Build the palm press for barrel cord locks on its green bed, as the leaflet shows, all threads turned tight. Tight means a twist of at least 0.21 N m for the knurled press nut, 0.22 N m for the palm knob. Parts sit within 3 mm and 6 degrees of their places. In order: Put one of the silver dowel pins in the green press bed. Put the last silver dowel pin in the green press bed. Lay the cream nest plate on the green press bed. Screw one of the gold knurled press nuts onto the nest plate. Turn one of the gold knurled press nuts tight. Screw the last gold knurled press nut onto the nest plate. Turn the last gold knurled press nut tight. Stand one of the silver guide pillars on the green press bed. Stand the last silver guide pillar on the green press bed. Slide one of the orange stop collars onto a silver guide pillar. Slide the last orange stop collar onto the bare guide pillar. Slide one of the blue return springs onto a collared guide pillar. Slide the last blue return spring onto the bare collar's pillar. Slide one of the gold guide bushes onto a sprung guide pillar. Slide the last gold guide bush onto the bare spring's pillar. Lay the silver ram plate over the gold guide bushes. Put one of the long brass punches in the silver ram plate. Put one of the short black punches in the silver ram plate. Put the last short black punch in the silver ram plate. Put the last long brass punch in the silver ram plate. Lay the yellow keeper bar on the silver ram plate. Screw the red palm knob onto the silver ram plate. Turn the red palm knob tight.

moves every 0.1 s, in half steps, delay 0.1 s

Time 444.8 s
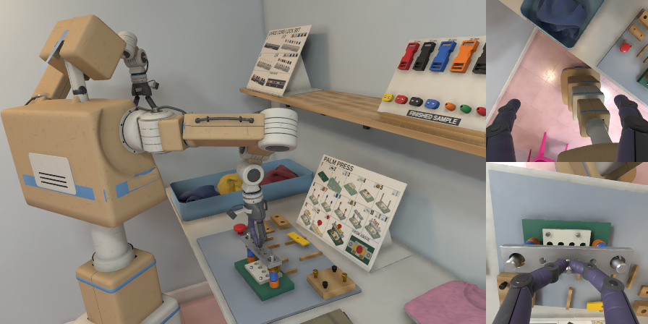C518 R499650510502600503459498591000t500493644i500510645e517552466 L401566614500600500584500445126t500575646i500426647e348496603

R498500498
Rt500515493i500475487
R500496500
R502496498
hold
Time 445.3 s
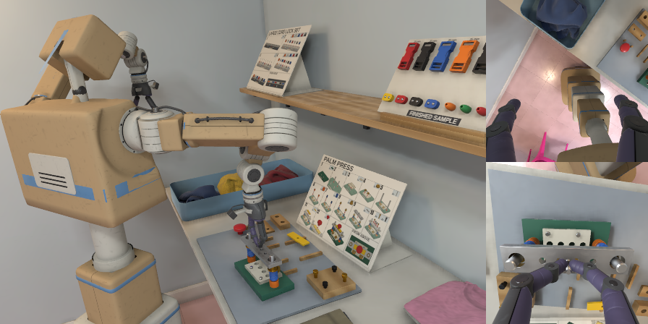C518 R499650510502600503459498591000t500493645i500510645e517552466 L402566614500600500584500445126t500575646i500426647e348496603

R500494496
R498494496
hold
R492494497
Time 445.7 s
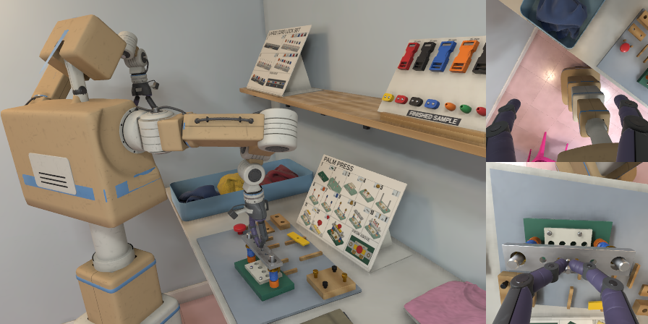C518 R500650509502600503459498591001t500493645i500510645e516552465 L402566614500600500584500445126t500575646i500426647e348496603

hold
hold
R498498500
R498500500
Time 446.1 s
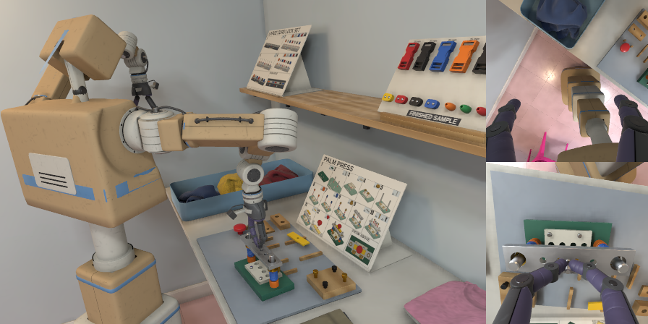C518 R499650509502600503459498591000t500493645i500510645e516552465 L401566614500600500584500445126t500575646i500426647e348496603

R498500500
R498500500t500517491i500476487
R496500499
R496500499
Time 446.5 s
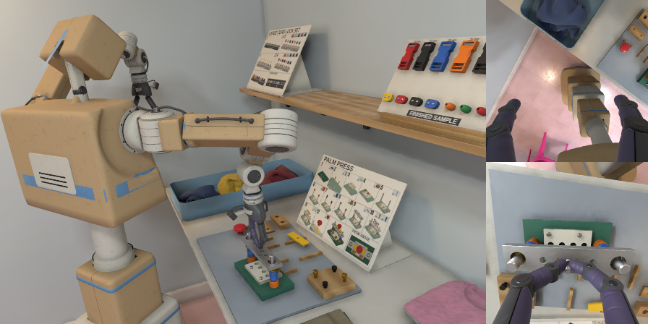C518 R499651509502600503459498591000t500493645i500510645e516553465 L402566614500600500584500445126t500575646i500426647e348496603

R496500499
hold
R498498498
R498500498
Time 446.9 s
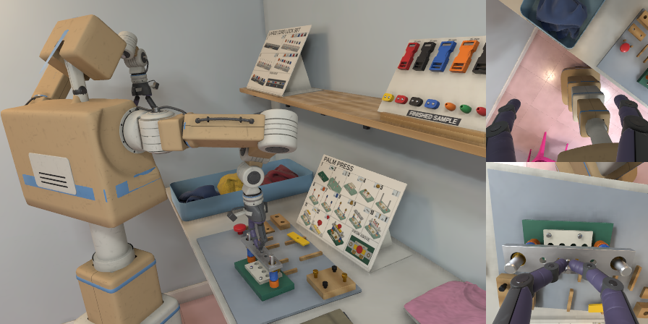C518 R499651509502600503459498591000t500493645i500510645e516553465 L402566614500600500584500445126t500575646i500426647e348496603

hold
R496500500
R496500500
R498500500
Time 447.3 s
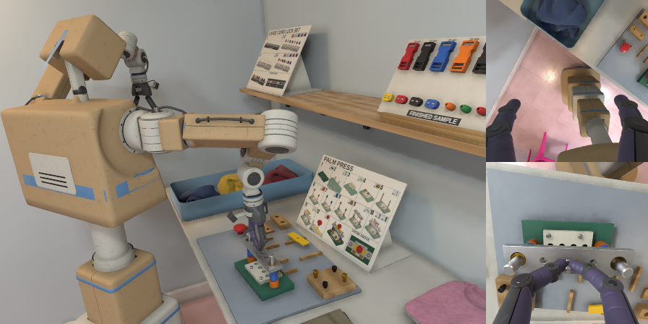C518 R499652509502600503459498591000t500493645i500510645e516553465 L402566614500600500584500445126t500575646i500426647e348496603

R498500498
hold
R498500498
R498500500
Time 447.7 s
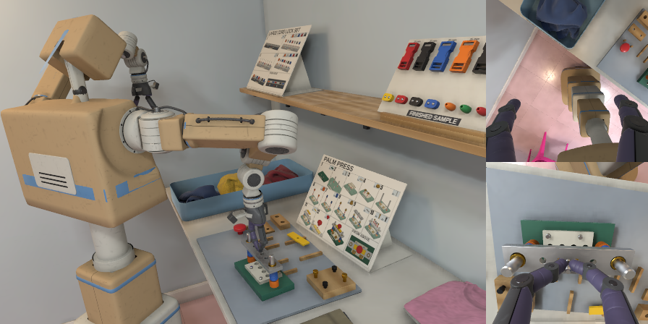C518 R499653509502600503459498591000t500493645i500510645e516554466 L402566614500600500584500445126t500575646i500426647e348496603

R498500500
hold
R496500499
R496500499498500500500
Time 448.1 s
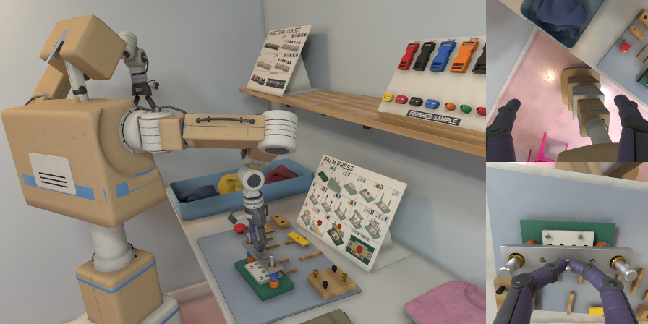C518 R499654509502600503459498591000t500493645i500510645e517554466 L402566614500600500584500445126t500575646i500426647e348496603

R498500498
R498502500
hold
R498498498
hold
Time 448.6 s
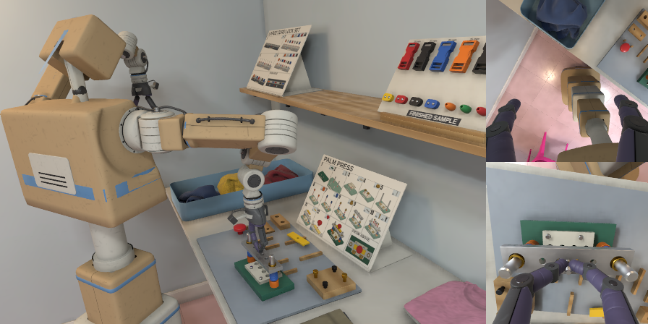C518 R499654509501600502459499591000t500493645i500510645e517554467 L401566614500600500584500445126t500575646i500426647e348496603

hold
R498496500
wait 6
R496494500
hold
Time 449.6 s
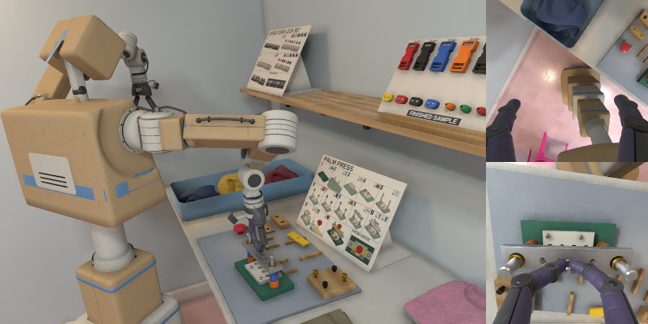C518 R499654509501600502459499591000t500493645i500510645e517554467 L402566614500600500584500445126t500575646i500426647e348496603

hold
R498496500
hold
Rt500512494i500483491
Rt500503499i500495498
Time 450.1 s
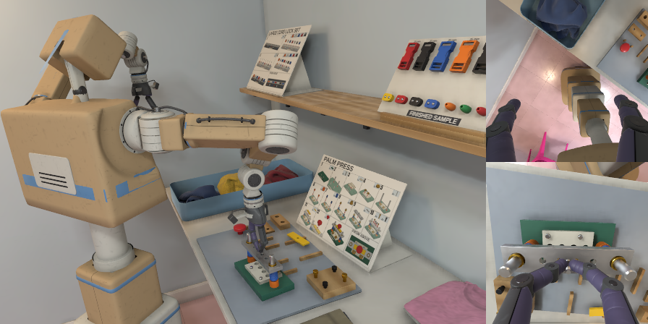C518 R499654509501600502459499591000t500493645i500510645e517554467 L402566614500600500584500445126t500575646i500426647e348496603

Rt500499500i500501500
Rt500497500i500503500
Rt500494500i500505500
Rt500487500i500511501
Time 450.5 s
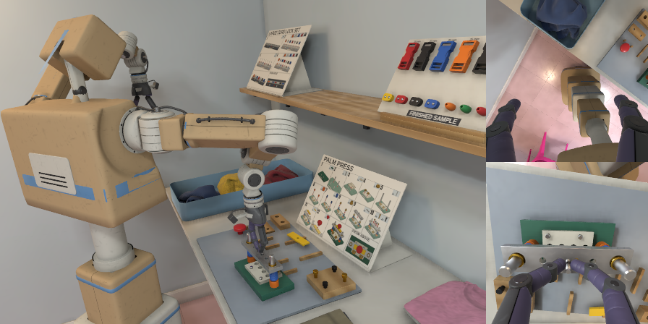C518 R499654509501600502459499591005t500491646i500512646e517554467 L401566614500600500584500445126t500575646i500426647e348496603

Ri500509501
Rt500493500i500505501
hold
hold
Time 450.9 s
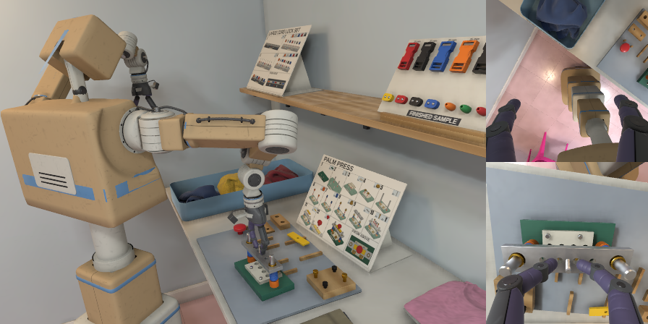C518 R499654509501600502459499591026t500479646i500521646e517554467 L402566614500600500584500445126t500575646i500426647e348496603

hold
R496490499
R496480499
R498466500
R502456500500498500500
R511452495500494500500
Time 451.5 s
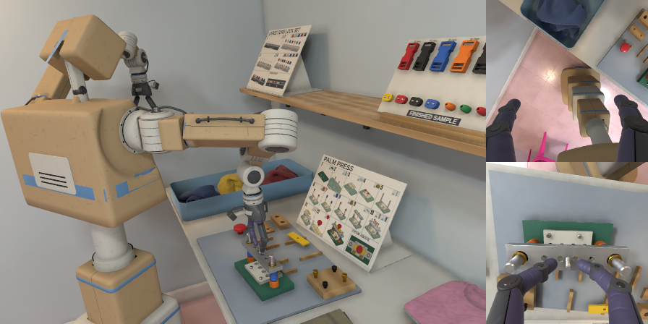C518 R499650509501600502459499591026t500479646i500521647e517553466 L402566614500600500584500445126t500575646i500426647e348496603

R529458490498490500500
R558486483498486500500
R584518475498486500500
R593542470498486500500
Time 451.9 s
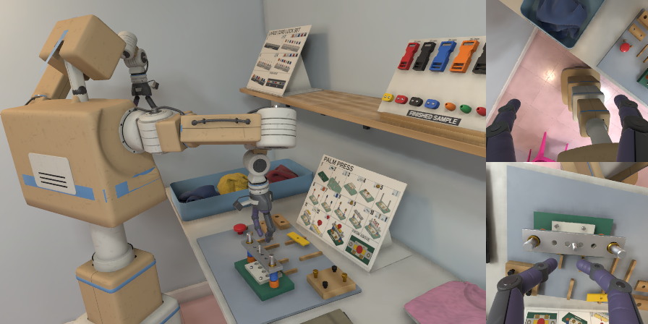C518 R506643507501600502453499588026t500479646i500521647e515550460 L401566614500600500584500445126t500575646i500426647e348496603

R591548472500486498500
R589552473500486498500
R585548473500486498500
R575544474500486498500
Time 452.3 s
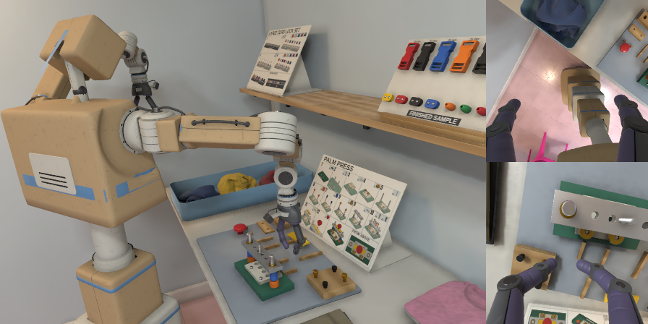C518 R525653502500600501445499583026t500479646i500521647e515553458 L402566614500600500584500445126t500575646i500426647e348496603

R560538480500486498500e508508533
R539530489500486498500
R523520493500488496500
R507508495500492496500
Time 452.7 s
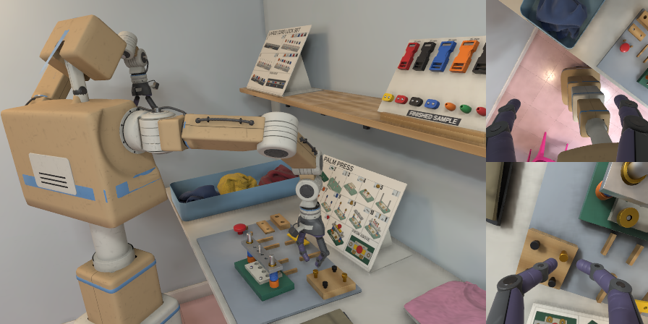C518 R539662498499600500436499577026t500479646i500521647e516555464 L402566614500600500584500445126t500575646i500426647e348496603

hold
R496496500
hold
hold
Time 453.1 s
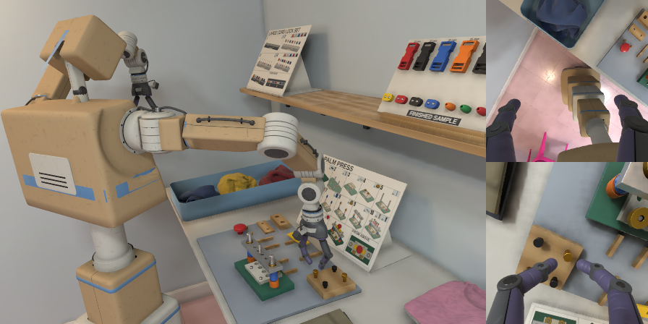C518 R540664497500600500434500575026t500479646i500521647e516555464 L401566614500600500584500445126t500575646i500426647e348496603

hold
hold
R496498502
hold
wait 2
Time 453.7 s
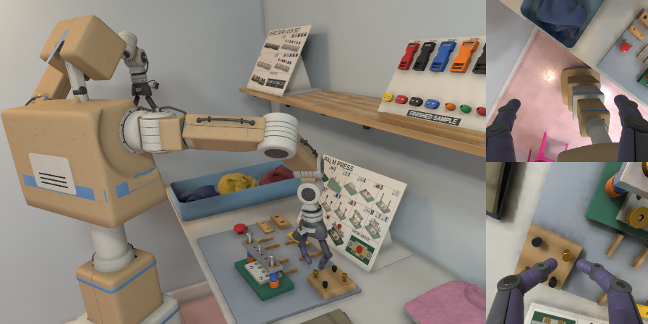C518 R540664498501600500434500575026t500479646i500521647e516556465 L402566614500600500584500445126t500575646i500426647e348496603

R498506498
R498516498
R496522500
R496522500
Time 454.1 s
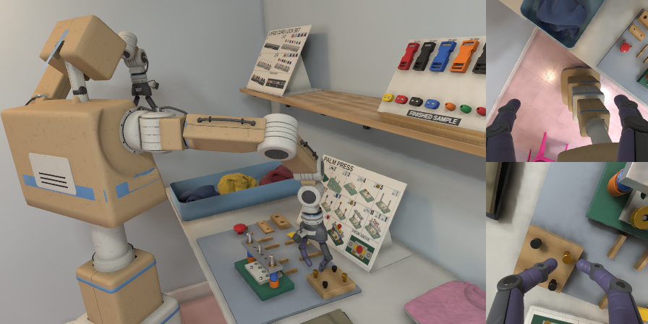C518 R540666498500600500434500575026t500479646i500521647e516556466 L402566614500600500584500445126t500575646i500426647e348496603

R496516499
R498508500
Re498510502
hold
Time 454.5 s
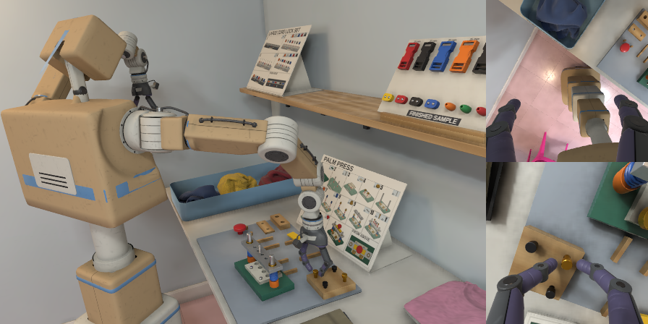C518 R540670498500600500434500575026t500479646i500521647e516559468 L402566614500600500584500445126t500575646i500426647e348496603

hold
hold
Rt500504500i500495500
hold
Rt500504500i500495500
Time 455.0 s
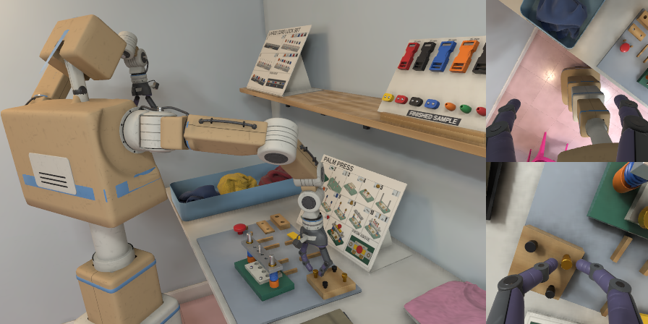C518 R540670498501600500434500575022t500480646i500519647e516559467 L402566614500600500584500445126t500575646i500426647e348496603

Rt500504500i500495500
Rt500504500i500495500
Rt500504500i500495500
Rt500501500i500497499
Rt500505498i500491496
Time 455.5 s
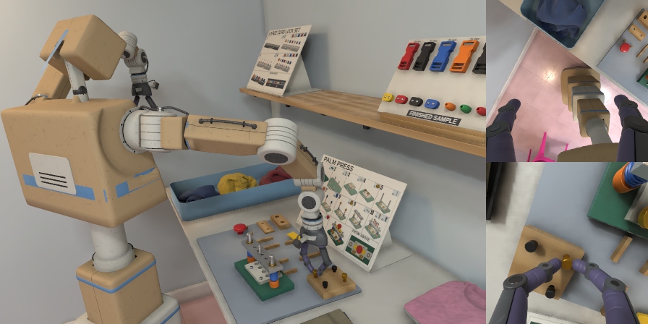C518 R540670498501600500434500575013t500485646i500514647e516559467 L402566614500600500584500445126t500575646i500426647e348496603

Rt500509496i500485493
Rt500511495i500485493
R496492499i500484493
R496486499
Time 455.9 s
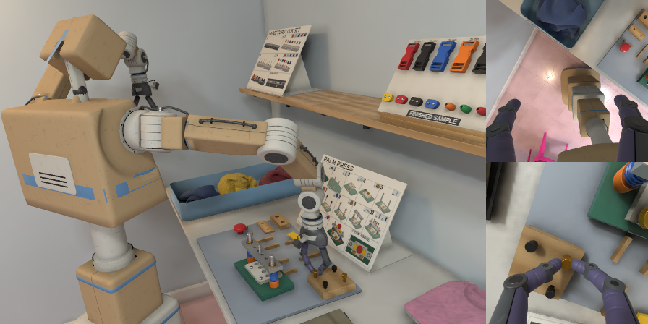C518 R540670498501600500434500575011t500485646i500513646e516559467 L402566614500600500584500445126t500575646i500426647e348496603

R498476498t500510496
R498464498
R492452503500496502500
R483444508500488502500
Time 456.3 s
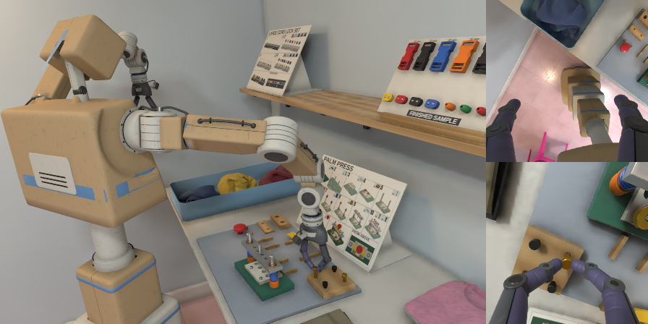C518 R540667498501600500434500575011t500486645i500513646e516557465 L402566614500600500584500445126t500575646i500426647e348496603

R464438517500482500500
R437434528498480500500
R420436538498480500500
R412438541500480500500
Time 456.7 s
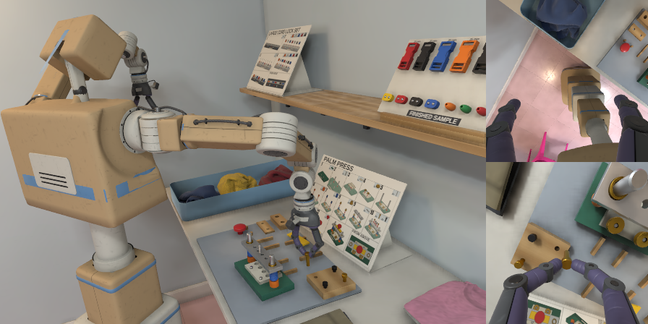C518 R535656500501600501427500569011t500486645i500513646e515553460 L402566614500600500584500445126t500575646i500426647e348496603

R410440541500480502500
R411442543498480502500
R407448544498480502500e512480549 Le504502500
R405462544498480502500e512482563
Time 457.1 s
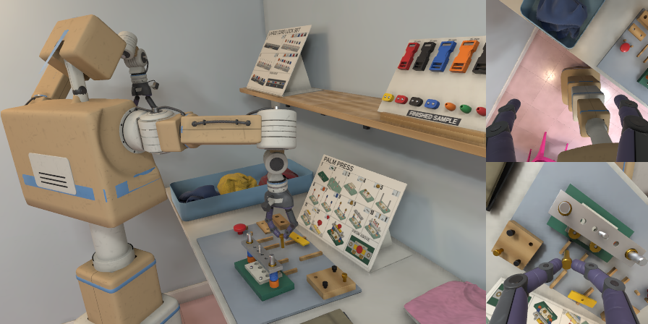C518 R517643509501600501418500557011t500486645i500513646e516550462 L401566614500600500584500445126t500575646i500426647e348496603

R414486539498480502500e511492569
R435518530500480502500e508506562
R458534517500480502500
R475530507500480502500
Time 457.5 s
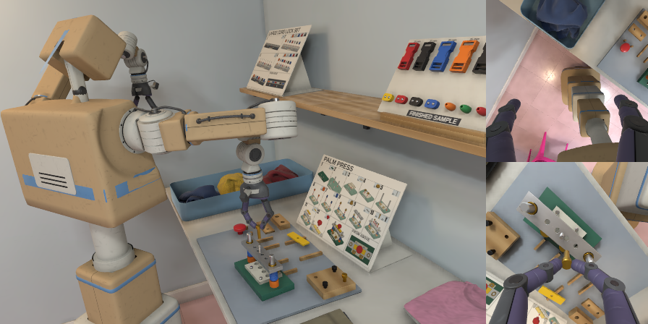C518 R499639518501600500410501543011t500486645i500513646e518548474 L401566614500600500584500445126t500575646i500426647e348496602

R488518501500484502500
R494506501
hold
hold
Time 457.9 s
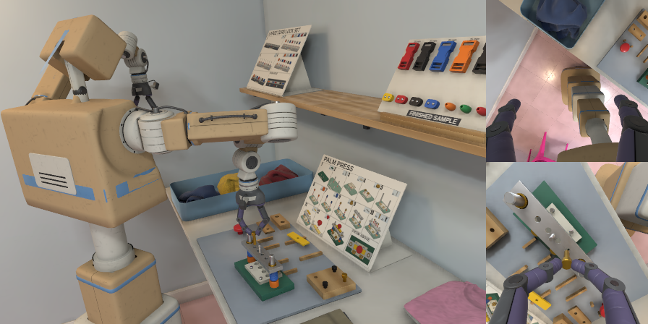C518 R496644519500600500406500533011t500486645i500513646e518551477 L402566614500600500584500445126t500575646i500426647e348496602

hold
R498498500
R496502500
R496504499
R496504499
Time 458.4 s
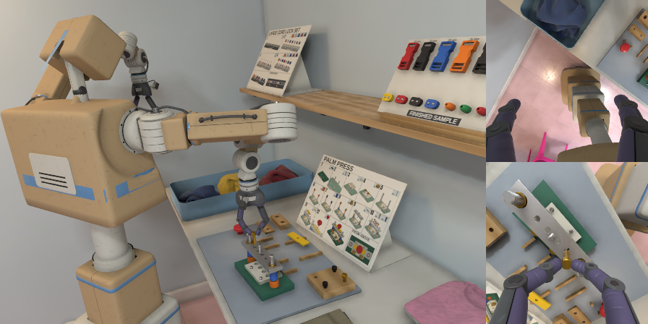C518 R496645519500600500406500533011t500486645i500513646e518551478 L402566614500600500584500445126t500575646i500426647e348496602

R496504499
R496504500
R498504500
R498502500
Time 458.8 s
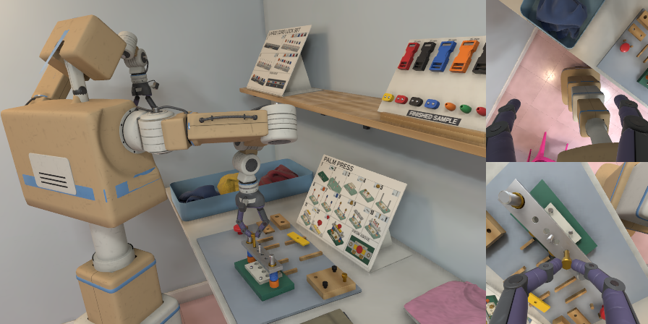C518 R496646519500600500406500533011t500486645i500513646e518552478 L402566614500600500584500445126t500575646i500426647e348496602

R498504498
R496506499
R496506499
R498506500
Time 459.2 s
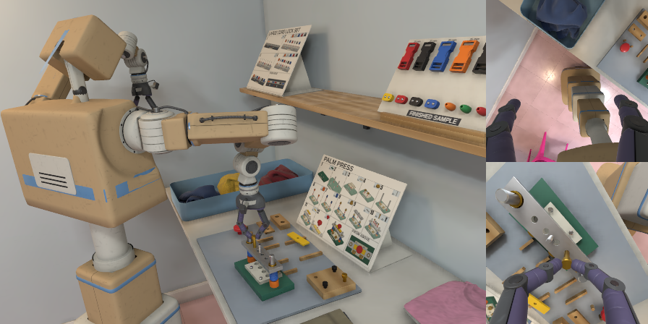C518 R496648519500600500406500533011t500486645i500513646e518553478 L402566614500600500584500445126t500575646i500426647e348496602

R498508500
R498508498
R496508499
R496508499
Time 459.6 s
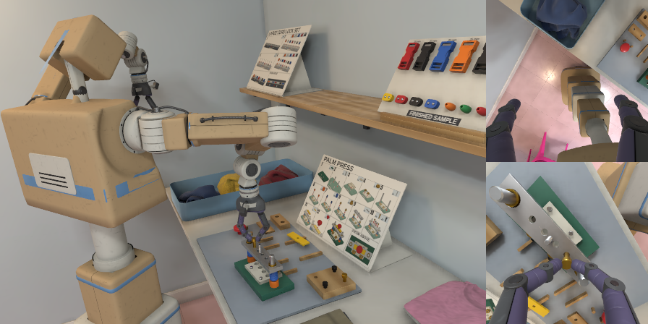C518 R496650519500600500406500533011t500486645i500513646e518554479 L402566614500600500584500445126t500575646i500426647e348496602

R498508500
R498506500
R498506498
R496508499
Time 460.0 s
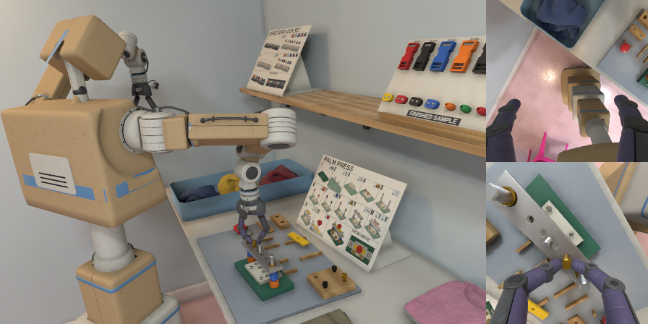C518 R496653519500600500406500533011t500486645i500513646e518555479 L402566614500600500584500445126t500575646i500426647e348496602

R498506498
R498504500i500485494
hold
hold
